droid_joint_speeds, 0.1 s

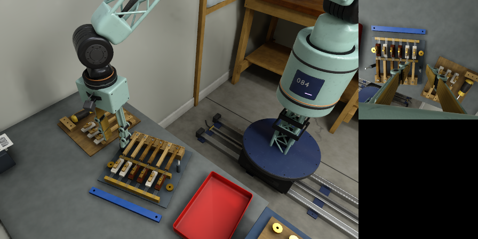R joints 22 59 70 1 50 -38, 934 -368 135, 2 0 -100, 26 -97 0, 59. Torso joints 148. Base. Camera 1205 156 785, -53 -46 -72, -66 75 1

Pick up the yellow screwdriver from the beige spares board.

[0.11, -0.07, 0.13, 0.00, -0.10, 0.58, 0.67, 0.000, 0.000, 0.000, 0.00]
